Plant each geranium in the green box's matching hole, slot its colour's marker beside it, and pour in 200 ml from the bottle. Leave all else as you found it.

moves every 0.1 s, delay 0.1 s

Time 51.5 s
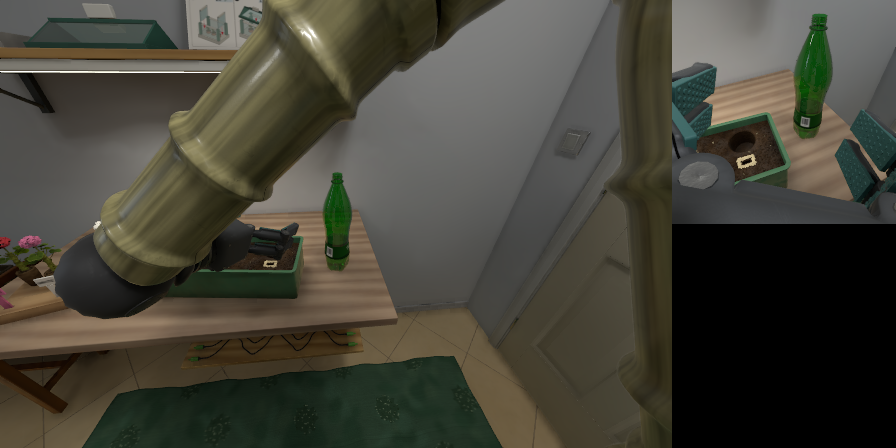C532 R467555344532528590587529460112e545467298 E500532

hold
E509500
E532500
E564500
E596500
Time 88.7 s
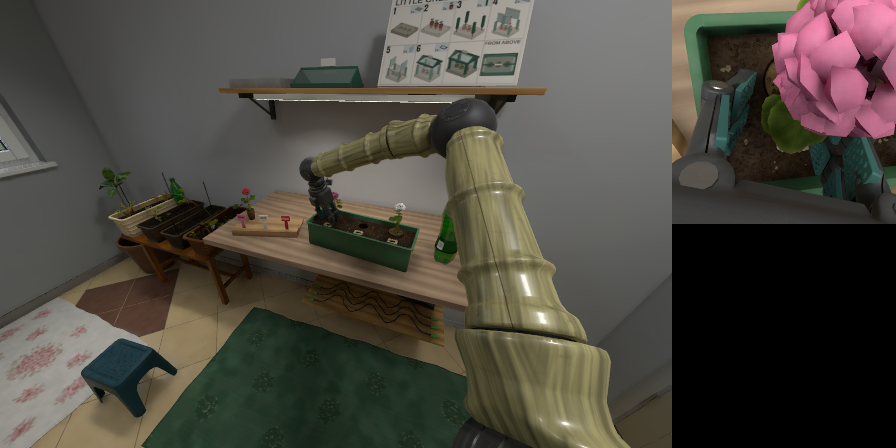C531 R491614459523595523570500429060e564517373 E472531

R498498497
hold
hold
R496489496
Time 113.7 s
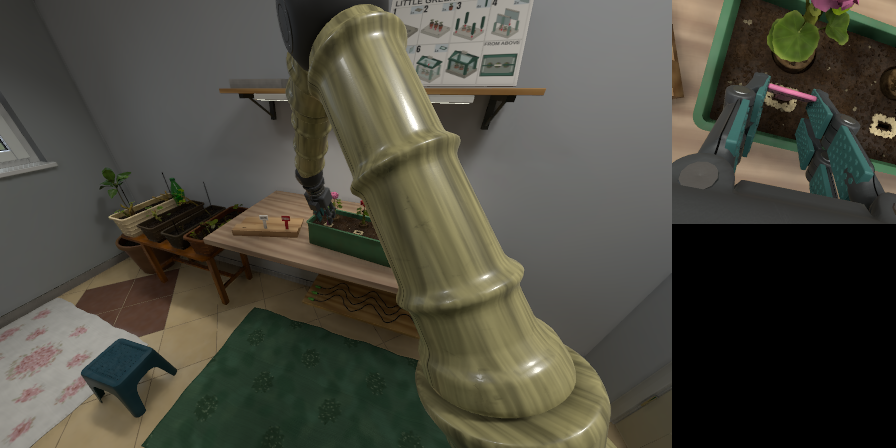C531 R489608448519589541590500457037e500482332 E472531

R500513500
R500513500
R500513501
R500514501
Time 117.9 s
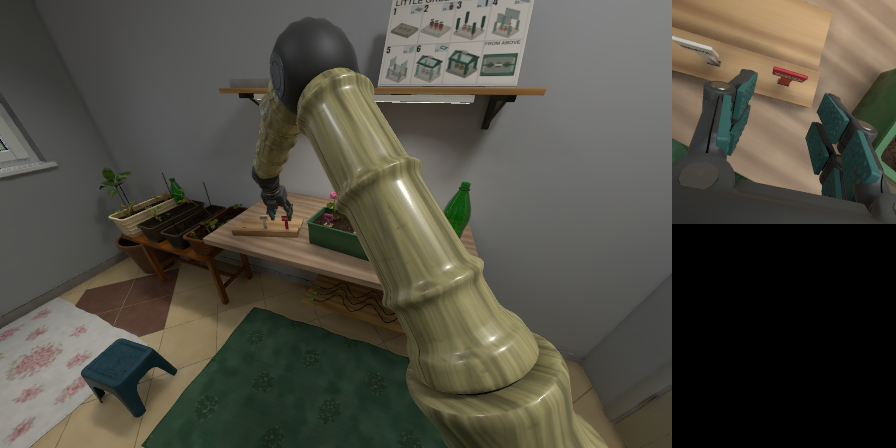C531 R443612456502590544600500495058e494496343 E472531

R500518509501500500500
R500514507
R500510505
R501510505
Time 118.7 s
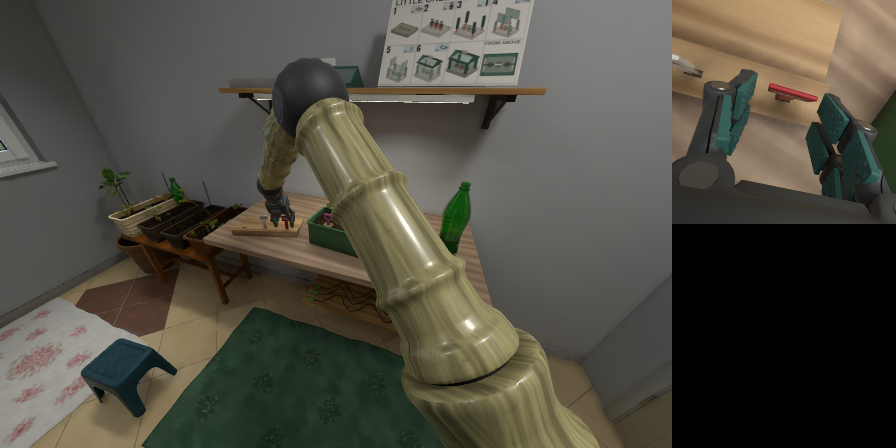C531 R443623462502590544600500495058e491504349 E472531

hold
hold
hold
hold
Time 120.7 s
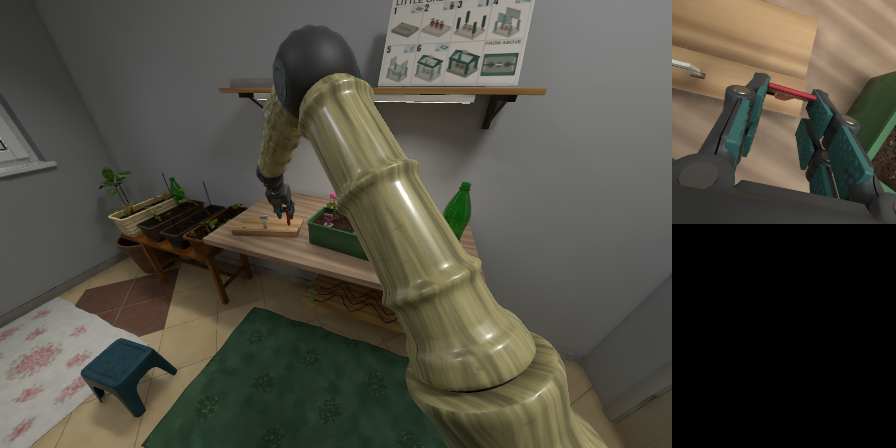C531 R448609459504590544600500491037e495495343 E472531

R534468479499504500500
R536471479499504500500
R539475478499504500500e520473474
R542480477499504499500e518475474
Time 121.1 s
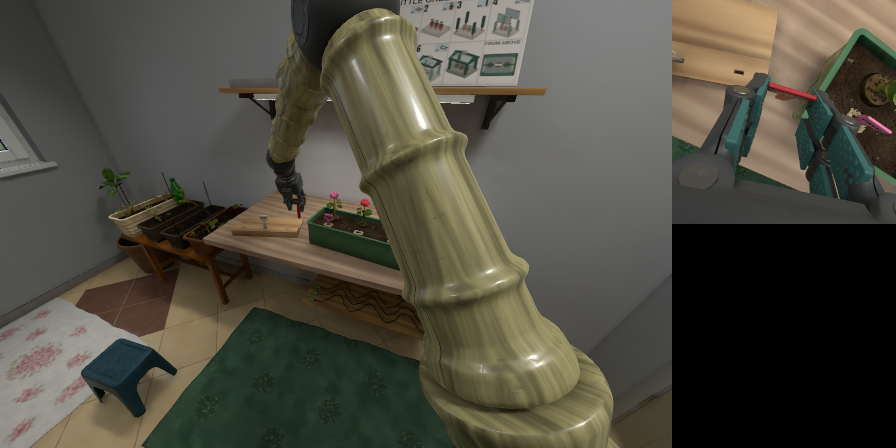C531 R462595451506590544599501485037e505481333 E472531

R543489478500505499500e518480478
R546498481500507500500e516484482
R548504483499508500500
R549507486499508499500
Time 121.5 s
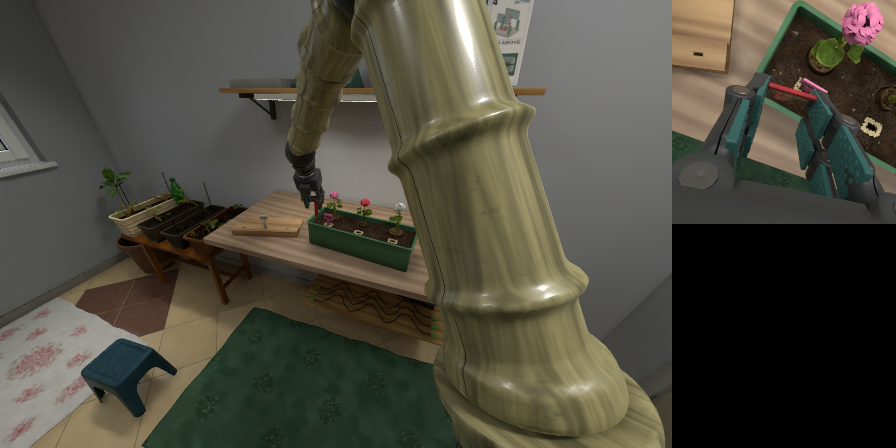C531 R479590442509590543598500479037e513471323 E472531

R549509489499508499500
R548510491500508500500
R548512491500508500500
R546513492500508499500
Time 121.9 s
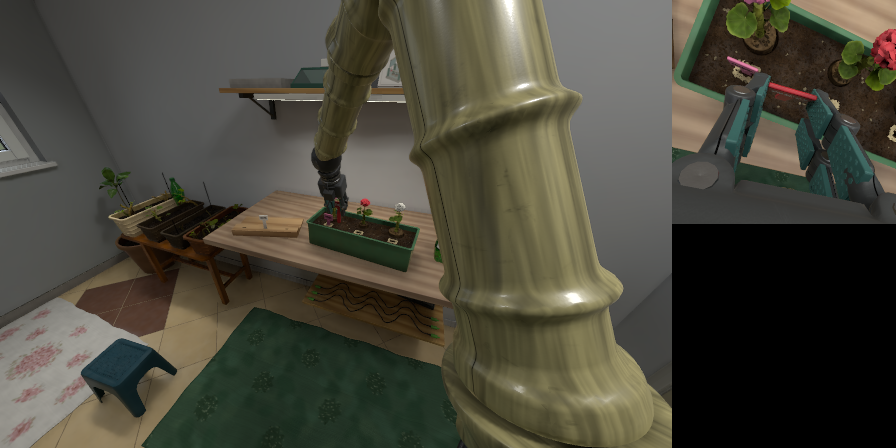C531 R501593437514590541595500468037e519468320 E472531

R534514494500506499500
R521513496500504500500e497503504
R510508498
hold
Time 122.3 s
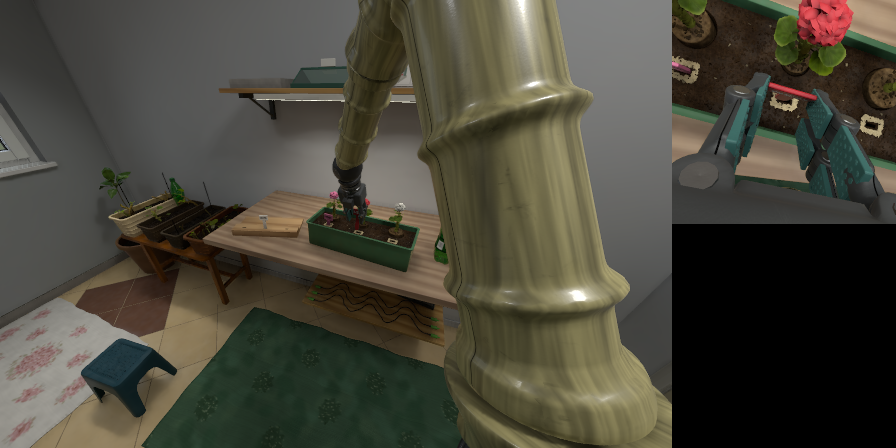C531 R518599434518590540591501458037e521468321 E472531

hold
hold
R499500499
R499502498
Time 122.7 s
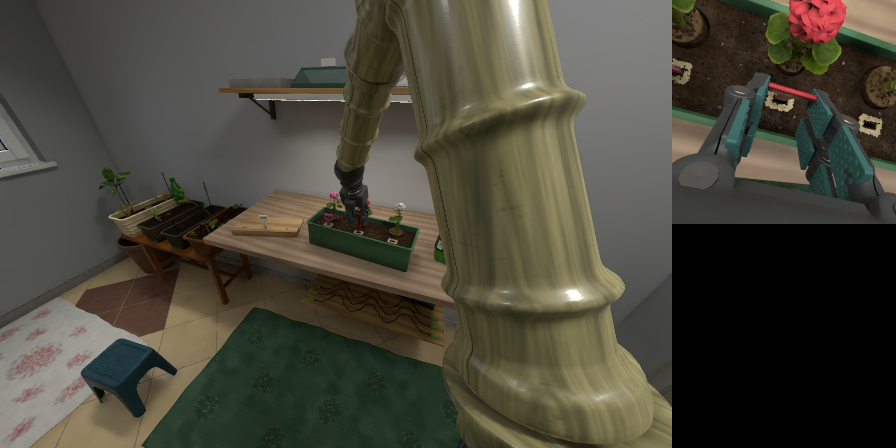C531 R520600434518590540590500457037e520468321 E472531

R499504498
R499505499
R500505499
R500505499
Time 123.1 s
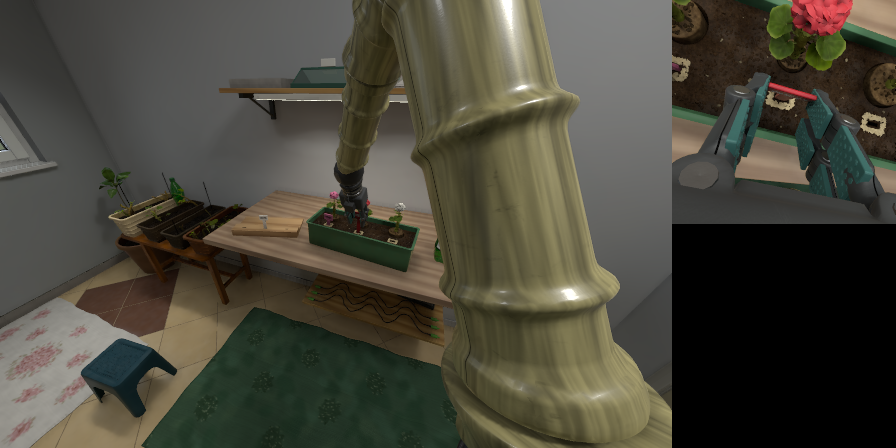C531 R520602433518590540590500457037e520469322 E472531

R500506499
R500507500
R499507500
R499508500
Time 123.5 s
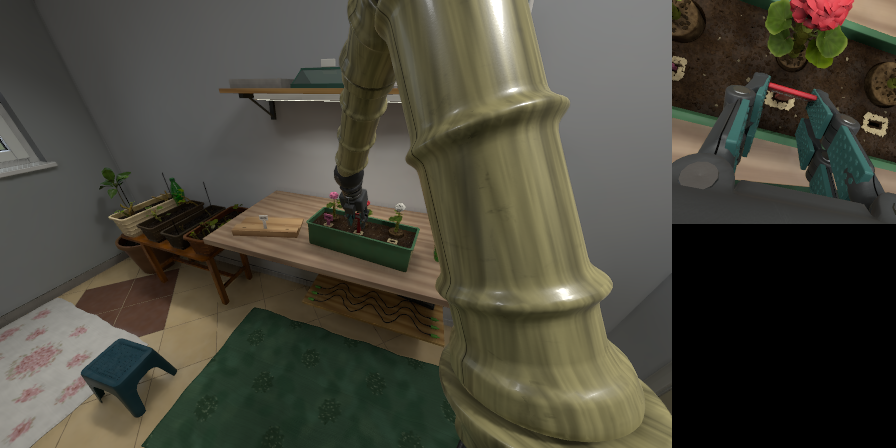C531 R520603433519590540590500457037e518469322 E472531

R498510501
R498511501
R499511501
R499510500
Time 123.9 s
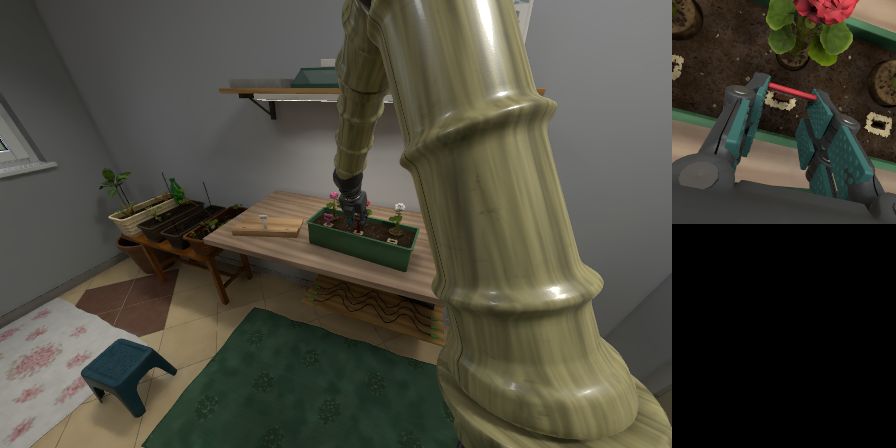C531 R520605433519589540590500457037e516470323 E472531

R499510500
R499511500
R499511501
R499510501
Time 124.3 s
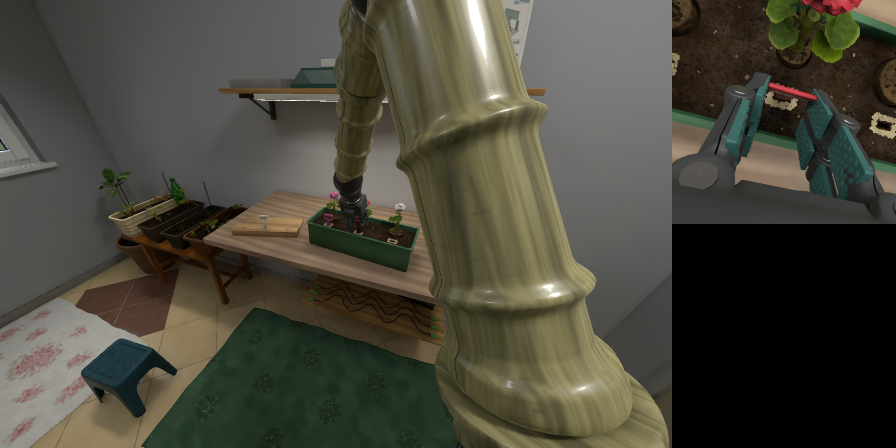C531 R520608433519589541590500457037e515471324 E472531

R500510500
R500511500
R499511500
R499511501
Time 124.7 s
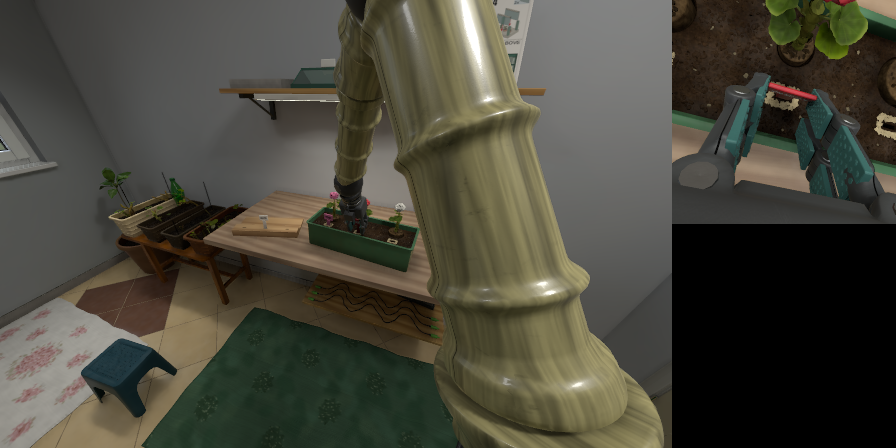C531 R520610433519589541590500457037e515472326 E472531

R499511500
R499511500
R500510500
R500508500
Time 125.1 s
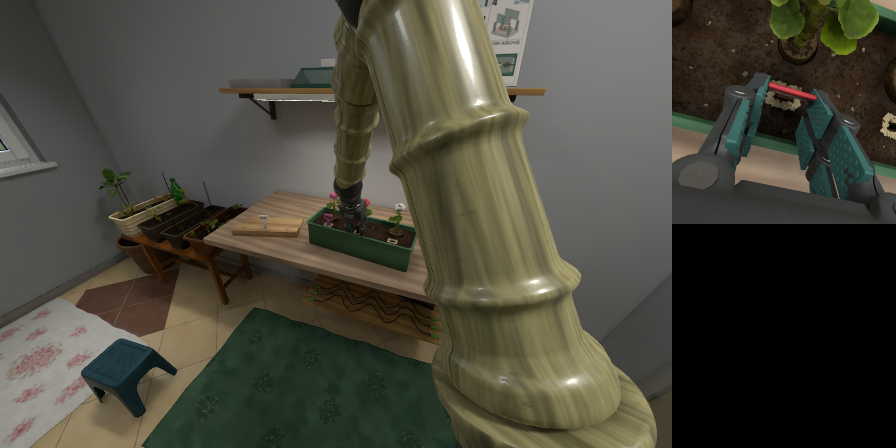C531 R520612433519589541590500457037e514473327 E472531

hold
R500508500498500501500
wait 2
R500505500
R500501501498500501521
hold
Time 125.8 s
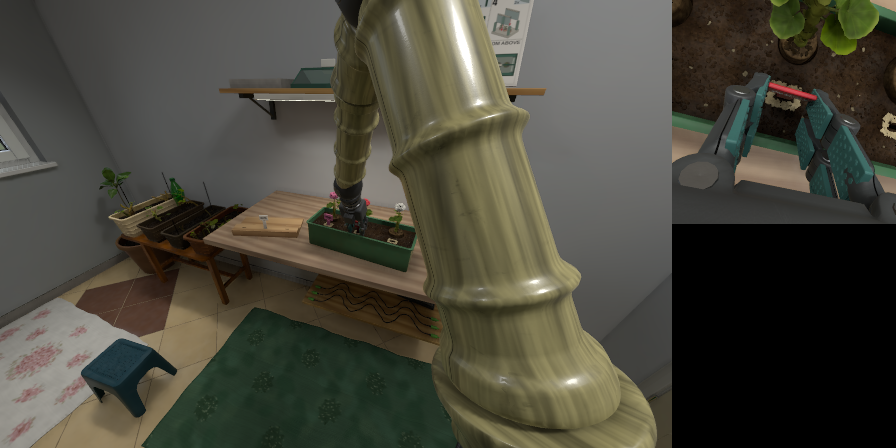C531 R520612433519589541590500457038e514473327 E472531

R500499500
R499498499
hold
hold
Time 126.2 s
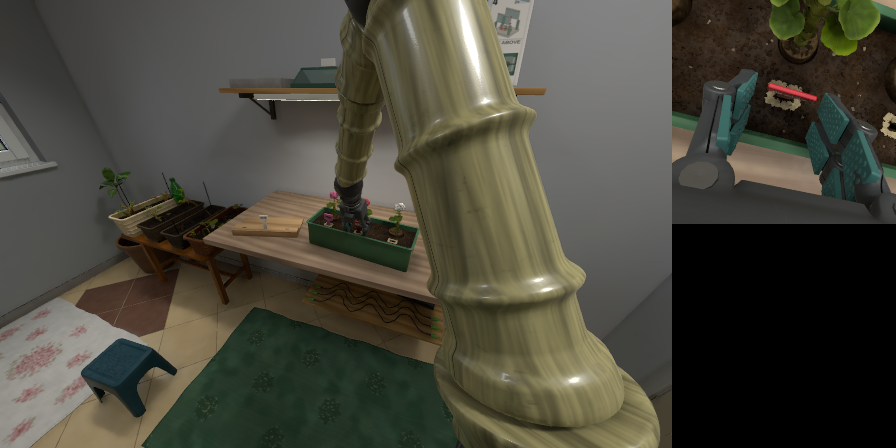C531 R520612433518590539590500457058e516473327 E472531

hold
R498490495
R495480491
R490478491500499500500
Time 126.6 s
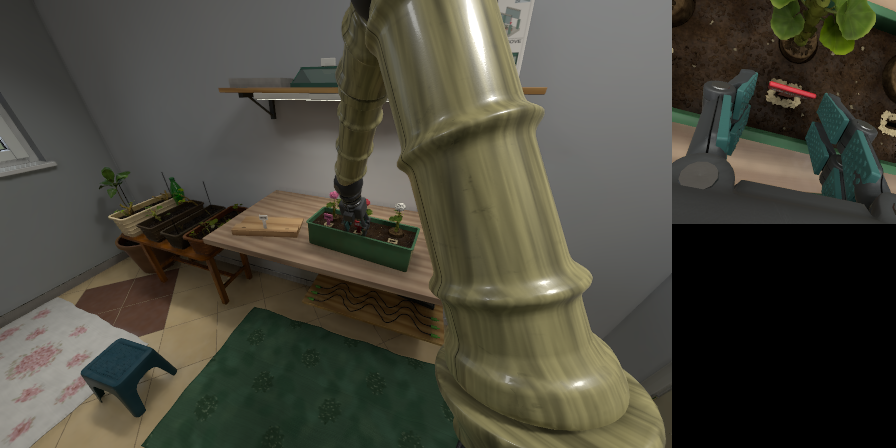C531 R519609432518590539590500457058e516472325 E472531

R484484496500497500500
R471491503500496499500
R457495508500495499500e481505500
R449497511500495500500e478509504
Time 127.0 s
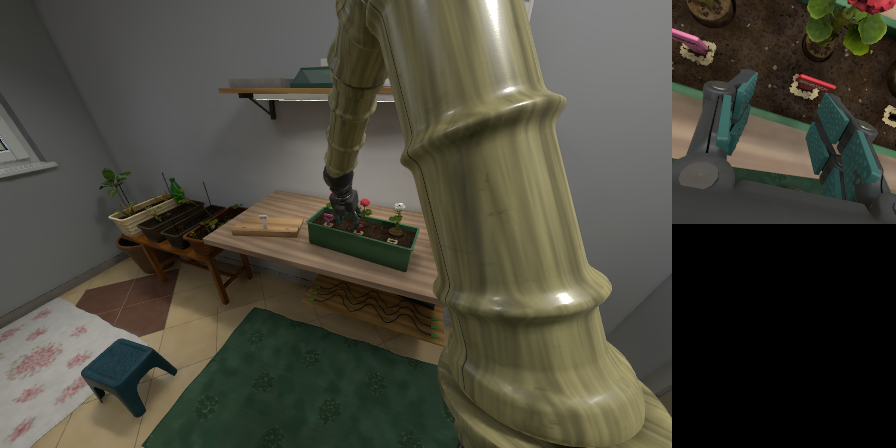C531 R509603431517590540592500462058e515469320 E472531

R447499512500496500500
R447501514500496500500
R447501514500494501500
R447502514500492501500
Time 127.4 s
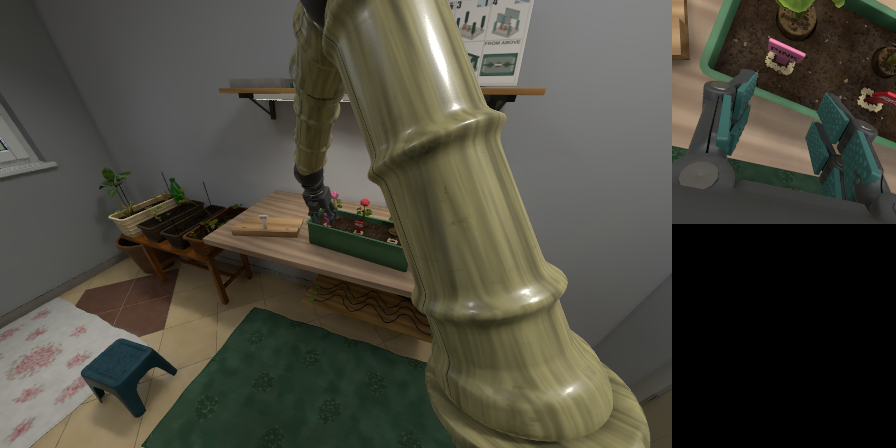C531 R485603437515590541595499468058e505474323 E472531

R449503515501491500500
R447504517501491500500
R447505517500493501500
R449506516500494501500e480521515
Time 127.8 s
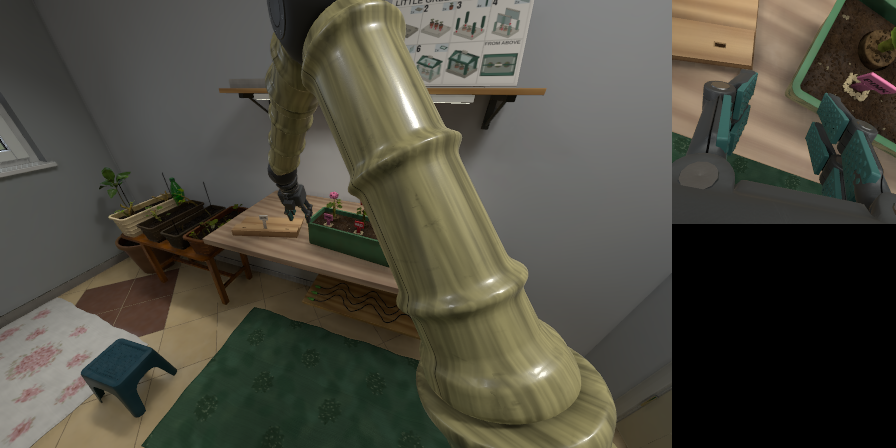C531 R465604442510590543598499479058e499481329 E472531

R449506517501495501500
R448505517501495500500
R448506517501495500500
R449507517500495501500
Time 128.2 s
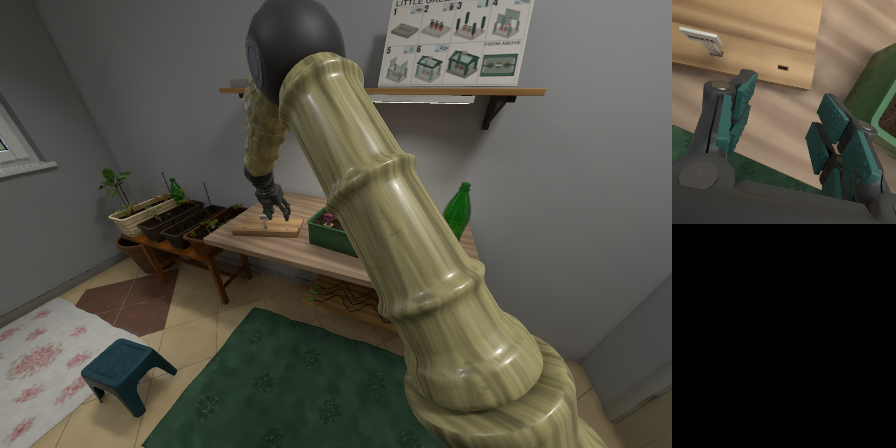C531 R439607451506590543599499488058e490491336 E472531

R451507516500496501500
R461506513501497500500
R472506510501497500500
R486503505
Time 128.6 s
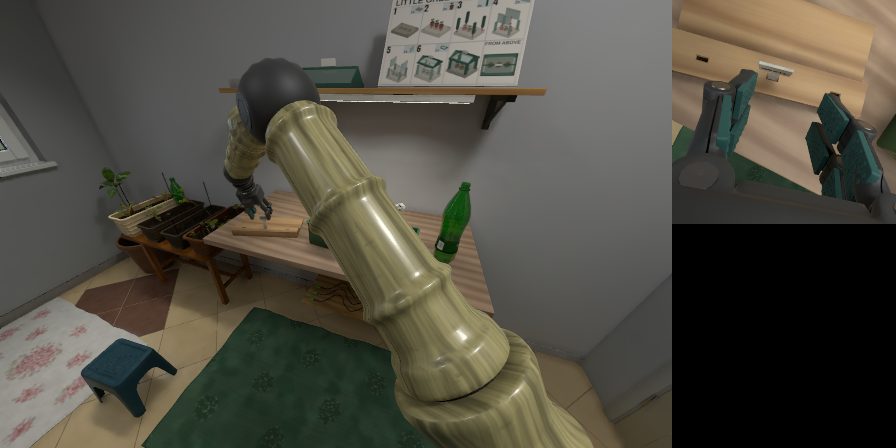C531 R420610457504590543600499493058e481504342 E472531

hold
hold
R499499499
R499501501
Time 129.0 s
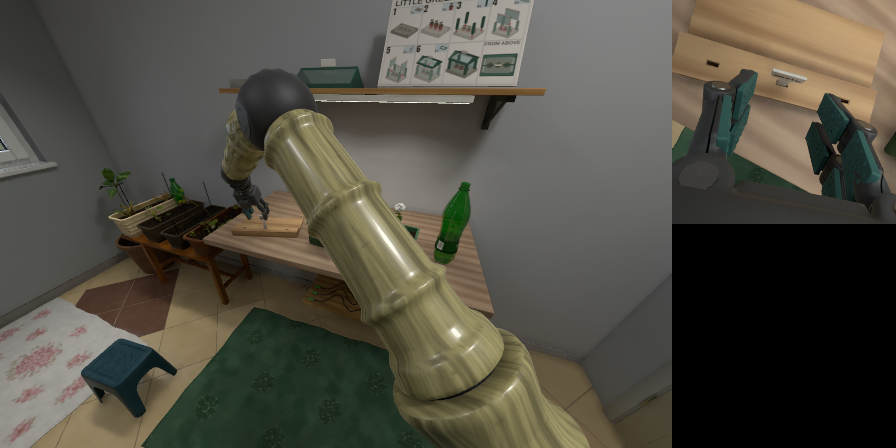C531 R418611458503590544600500494058e480507344 E472531

R501507504500499501500
R502514506500498501500
R502518508
R501518509501499500500
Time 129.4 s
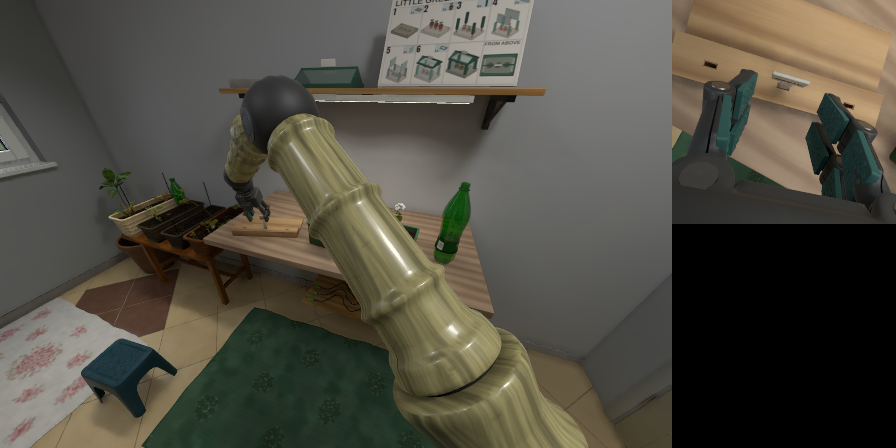C531 R418615459501590543600500496058e480509346 E472531

R500514507
R500511505
R500508504
R500508504
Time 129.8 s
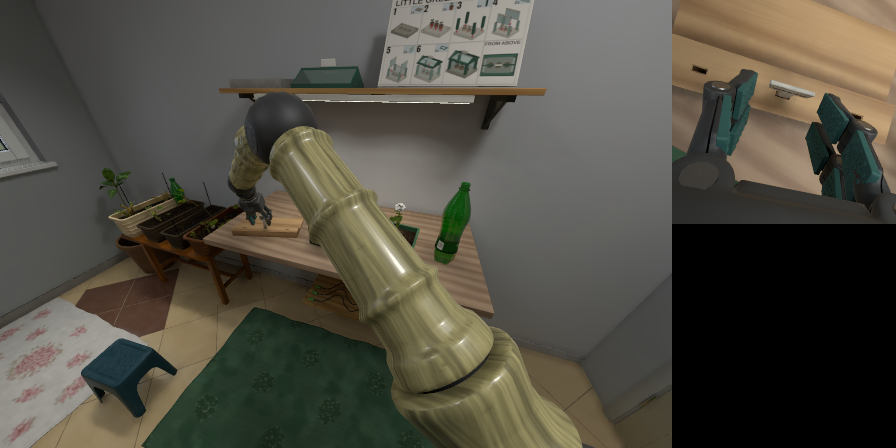C531 R418621463501590544600500496058e479514349 E472531

R500505502
hold
hold
R500499499500500500474
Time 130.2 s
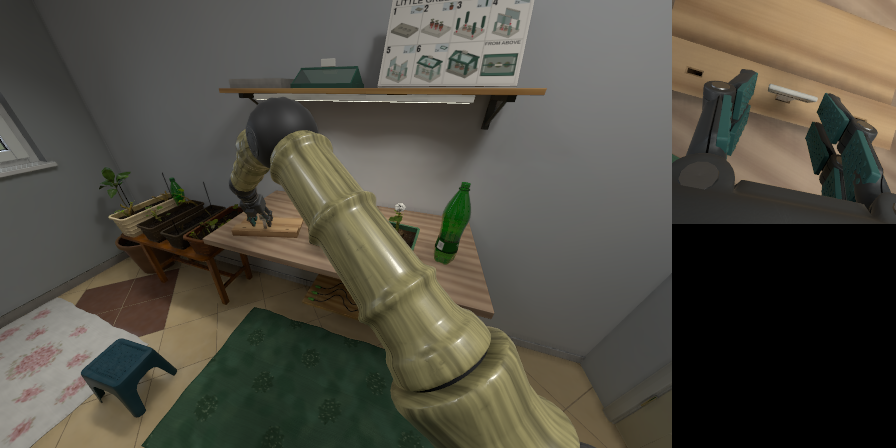C531 R418623463501590544600500496058e479516350 E472531

hold
hold
hold
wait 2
R500491500
